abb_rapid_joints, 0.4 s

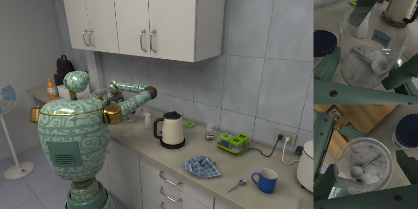R joints 116 49 -88 126 -126 96 30, 478 -149 199, 44 16 -89, 35 -94 0, 99. L joints 73 12 -61 88 -94 64 -60, 479 -142 162, -15 -91 -38, -99 17 0, 76. Torso joints 279. Base. Camera -1088 -578 818, 93 5 -37, 5 -100 -3
T_ROB_R: MoveAbsJ [116.1,48.8,-88.4,126.1,-125.9,95.9,29.7], vmax, fine, tool0;
T_ROB_R: g_MoveTo 98.5;
T_ROB_L: MoveAbsJ [73.2,12.4,-61.1,88.0,-94.3,63.8,-60.2], vmax, fine, tool0;
T_ROB_L: g_MoveTo 76.5;
Set_torso [278.6];
Set_base [0.0,0.0,0.0];

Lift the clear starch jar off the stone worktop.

T_ROB_R: MoveAbsJ [124.6,50.4,-83.4,126.2,-118.0,103.8,24.9], vmax, fine, tool0;
T_ROB_L: MoveAbsJ [72.6,14.0,-60.8,90.1,-95.2,62.7,-58.0], vmax, fine, tool0;
T_ROB_L: g_MoveTo 66.7;
Set_base [0.1,0.1,0.0];
